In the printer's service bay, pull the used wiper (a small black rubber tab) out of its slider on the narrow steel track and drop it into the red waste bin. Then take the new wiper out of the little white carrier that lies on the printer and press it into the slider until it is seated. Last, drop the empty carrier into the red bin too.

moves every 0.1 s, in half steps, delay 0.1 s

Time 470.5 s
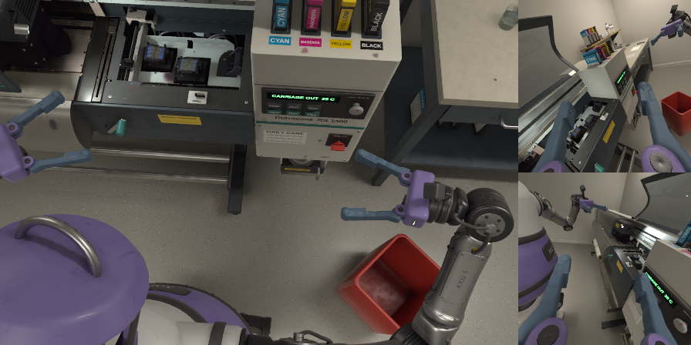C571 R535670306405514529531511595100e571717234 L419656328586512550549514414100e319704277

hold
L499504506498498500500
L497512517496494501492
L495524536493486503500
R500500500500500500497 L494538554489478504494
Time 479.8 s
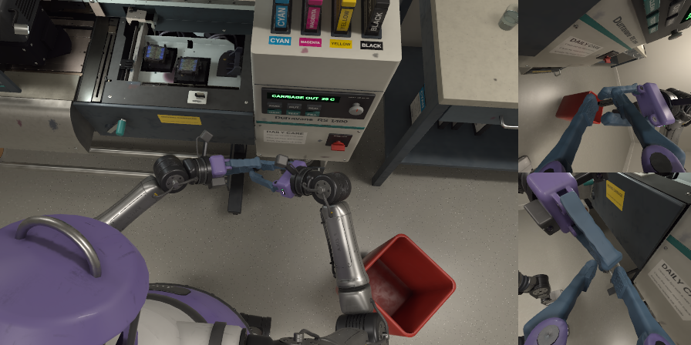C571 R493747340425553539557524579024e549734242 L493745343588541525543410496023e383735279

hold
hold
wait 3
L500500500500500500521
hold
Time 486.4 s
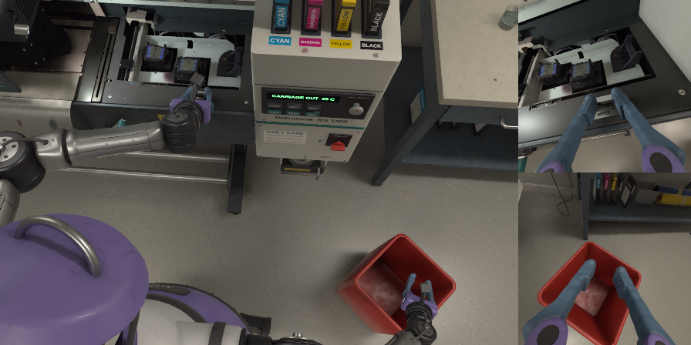C571 R615822279533564569590500457030e540737213 L458726385506561579600500492023e378681320

L500486500
L500480500
L500480500
L500482500
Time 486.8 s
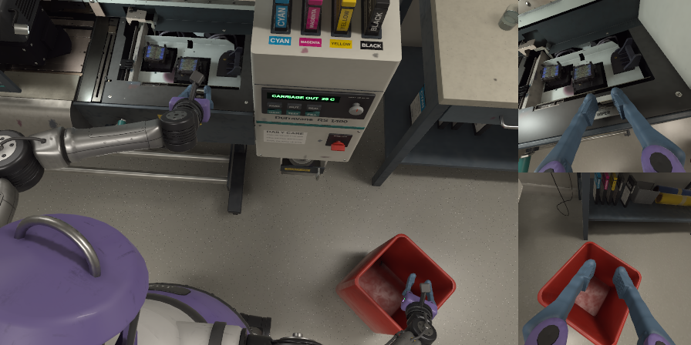C571 R615822278533564569590500457030e540737213 L458723385506561579600500492023e378679321

L500488500
L500494500
hold
hold
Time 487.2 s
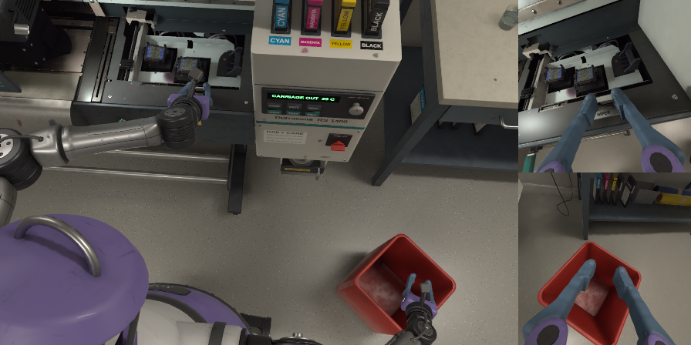C571 R615822279533564569590500457030e540737213 L458720385506561579600500492023e377679321

hold
R491492504500496500500 L501494494
R478480510500492500503 L501486484500500498500
R460462516502486502500 L504476467497502496500
R441446523503478504505 L513472453495506497500
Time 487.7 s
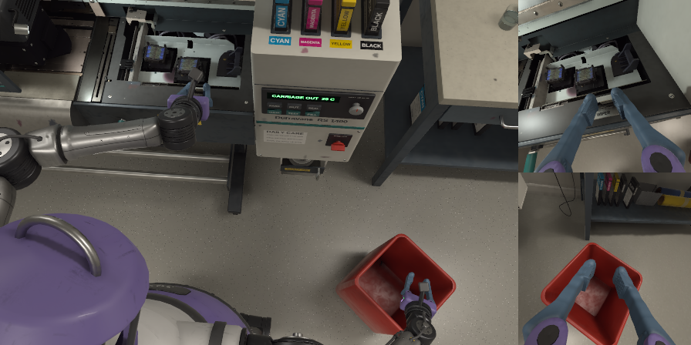C571 R611819280530564571592500461033e539736207 L458718382507562579600499492023e376678321

R430438530501474504500 L533484441492512491500
R426434530501472504500e501478443 L550504431489518486500
R424432531503470504500 L558516432487520484500e502514498
R424432531503470504504 L559520436487522484500e506516497
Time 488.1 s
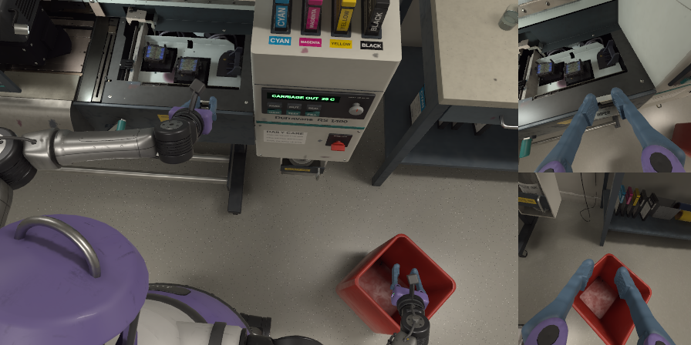C571 R596805286514565575598503480035e539731194 L466717368520565573598491482023e376679321

R427432532503470504500 L561526437487522484500e509520496
R426432530503472504500 L561530437489520484500
R426432530501472504500 L562534441489520484500
R426432530501470506504 L562536443487522484500
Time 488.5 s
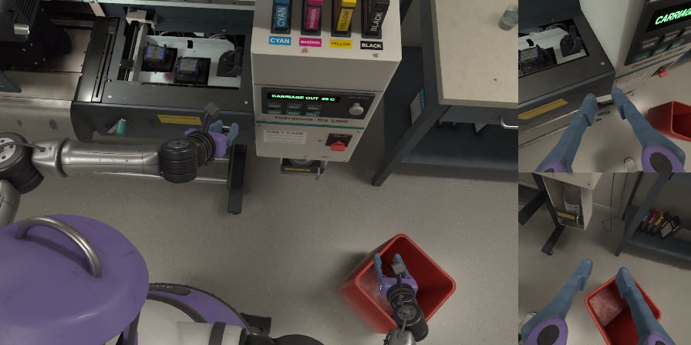C571 R579790293496564577600505501039e543725187 L480722354538568562592477468023e379685319

R426432530503470506500 L563536447487522484500
R426432530503472504500 L566536449488520482500
R426432530503472504500 L566538449488520482500
R426434528501470504505 L564538451489522484500e524530487
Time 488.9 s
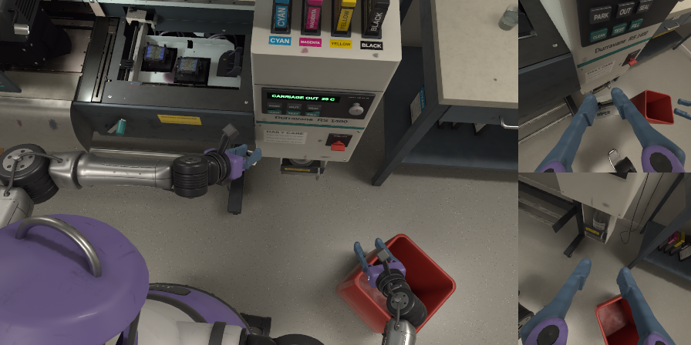C571 R563775300477563574597508523043e549721186 L494731342556568548582462457023e384694316

R426434528501470504500 L564538451489522484500e528526486
R426432528503472504500 L566536451488520482500e529530482
R426432528503472506500 L558532454489518484500e529530482
R428432528501470506504 L549528460491516485500e526524485
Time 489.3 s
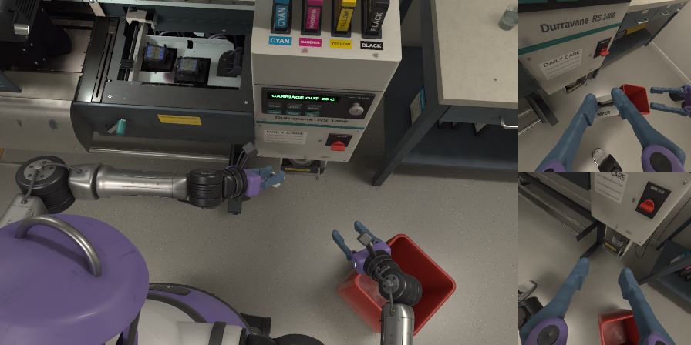C571 R546760306460561568589510544048e557718191 L509739331571563532569448449023e390700313

R428432530501470504500 L536520473494510489500
R426436530501472504500 L521512484497506494500
R426450530501476504500 L510506490
R431470534503480504500e516514560
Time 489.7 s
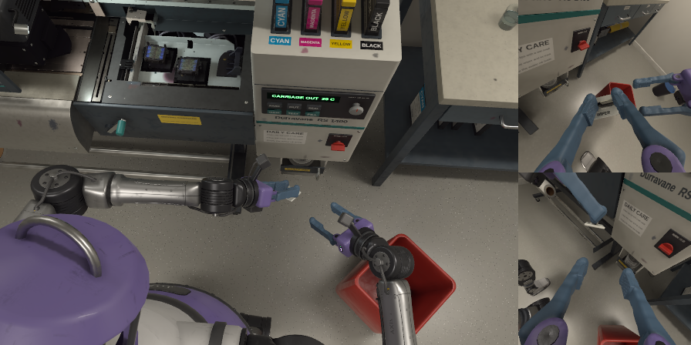C571 R530745313444560558577512562052e565717203 L516743326577559524562442447023e394703311

R442496536502488502500e500524555 L498500502500500500500
R453514533500494502500e492524544
R466520527
R479518518 L500500500
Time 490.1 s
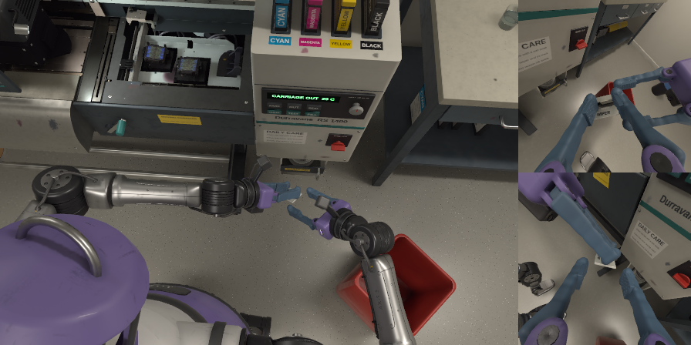C571 R518745321439558553572513569052e564722213 L516743326577559524562442447023e393702311

R492510510
R498502502
hold
R500500498500500500460
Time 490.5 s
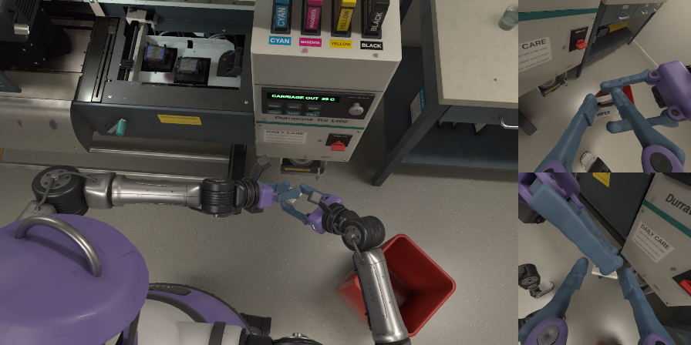C571 R516747322439558553572513568052e564723214 L516743326577559524562442447023e393703311

R500500500500500500460
R500500500500500500460
hold
R500500500500500500464
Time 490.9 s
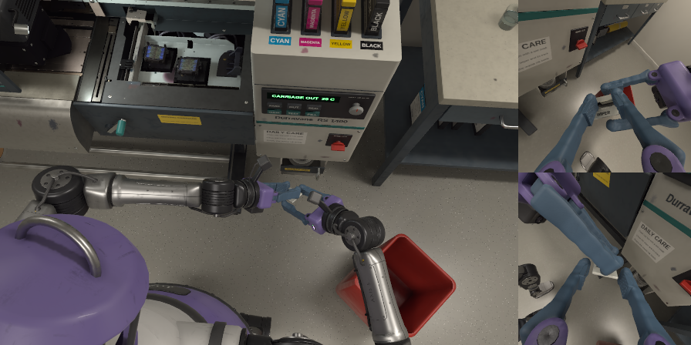C571 R516747322439558553572513568035e564723214 L516743326577559524562442447023e393703311

hold
hold
R502502498 L498498500
R502506498 L498496502
R503510495 L497492507
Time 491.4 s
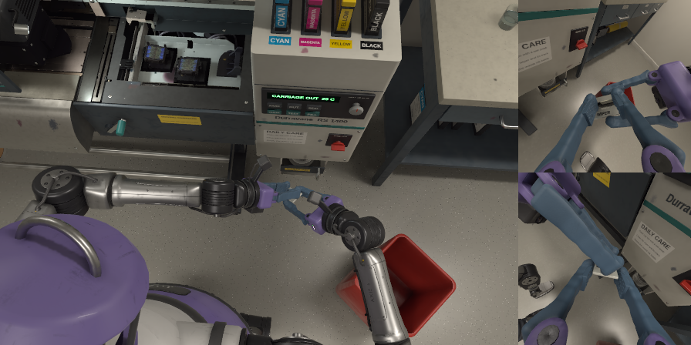C571 R516747322439558554572513568034e564723214 L516743326577559524562442447023e393703311

R507512493 L496486509
R505510493 L493488507
R505510493 L495490505
R504508497 L496494503
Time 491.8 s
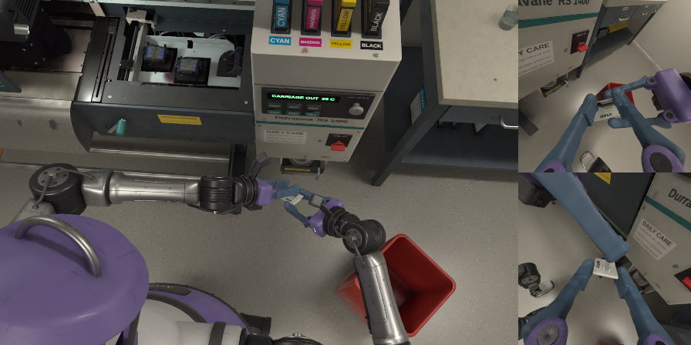C571 R517750321439558553572513569034e563723212 L515740327577559524562442447023e392701312

hold
R500500500
hold
R502500498 L500498502
R510496490 L495488507
